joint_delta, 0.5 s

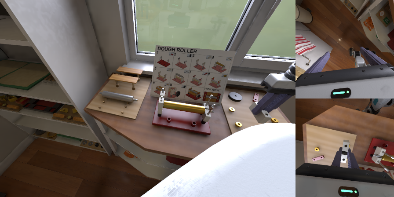R joints 82 128 -80 113 -85 91 24, 162 -592 995, 0 -1 -100, 62 78 -1, 21. L joints 138 73 -124 120 108 -95 51, 360 340 1063, 0 0 -100, 13 -99 0, 128. Torso joints 394. Head -30 45. Camera 140 -41 1366, 61 -35 -71, -50 -87 0

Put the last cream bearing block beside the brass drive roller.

R478354637564550589746479 L503499502497504496499500 T496 E501500
